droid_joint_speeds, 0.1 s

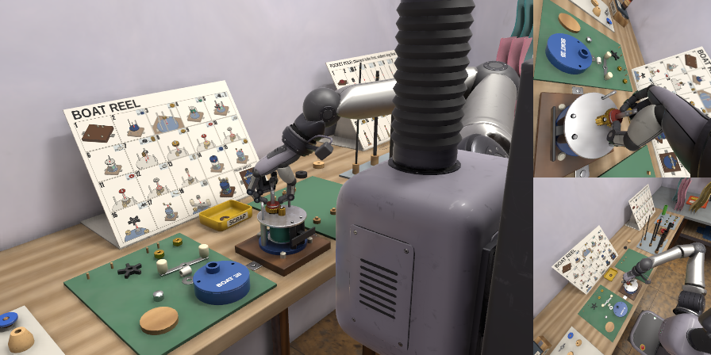R joints 145 72 43 132 -83 -49 14, 409 -129 85, 0 0 -100, 74 68 0, 10, tips 13 22 91, 15 53 92, 6 37 54, -9 35 48. Torso joints 597. Base. Camera -158 409 429, 69 -64 -35, -69 -72 -5

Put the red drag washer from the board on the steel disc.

[0.00, 0.00, 0.00, 0.00, 0.00, 0.00, 0.00, 0.91, 0.000, -0.010, 0.000, -0.009, 0.026, 0.006, 0.000, 0.000, 0.000, 0.000, 0.000, 0.000, 0.000, 0.000, 0.000, 0.00]
